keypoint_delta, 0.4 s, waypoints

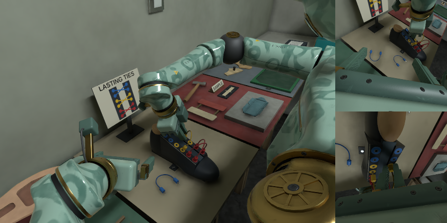R 32 443 538, 36 91 22, 21 -31 93, 12. L -109 358 352, 13 54 83, 99 0 -16, 110. Base. Camera 549, -2 55 83, 100 3 0

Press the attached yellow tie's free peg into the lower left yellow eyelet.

R497497499496503491501495513 L500501500500499501500499501 B500500500
